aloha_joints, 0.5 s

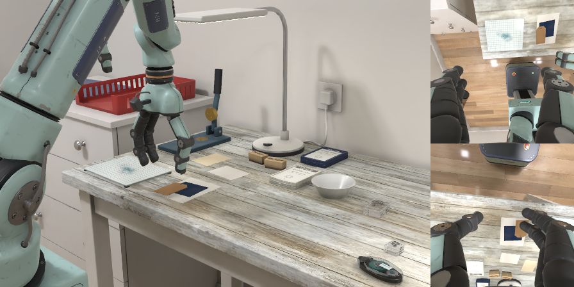R joints -20 36 9 102 -46 65 -65, 538 -25 122, 0 1 -100, -5 100 1, 78, tips 0 -51 177, 15 49 178, -15 49 178. L joints -19 15 -15 88 -45 96 69, 551 279 312, 0 0 -100, 0 -100 0, 152, tips 0 92 177, 15 -91 178, -15 -91 178. Torso joints 402. Camera -270 -1012 538, 67 68 -29, 71 -71 -3
[-0.333, 0.269, -0.254, 1.527, -0.790, 1.667, 1.210, 1.00, 0.000, 0.092, 0.177, 0.015, -0.091, 0.178, -0.015, -0.091, 0.178, -0.345, 0.620, 0.159, 1.777, -0.796, 1.141, -1.127, 0.51, 0.000, -0.051, 0.177, 0.015, 0.049, 0.178, -0.015, 0.049, 0.178, 0.402]

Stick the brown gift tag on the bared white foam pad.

[-0.333, 0.269, -0.254, 1.528, -0.790, 1.667, 1.210, 1.00, 0.000, 0.092, 0.177, 0.015, -0.091, 0.178, -0.015, -0.091, 0.178, -0.347, 0.618, 0.158, 1.775, -0.798, 1.149, -1.131, 0.52, 0.000, -0.051, 0.177, 0.015, 0.050, 0.178, -0.015, 0.050, 0.178, 0.402]
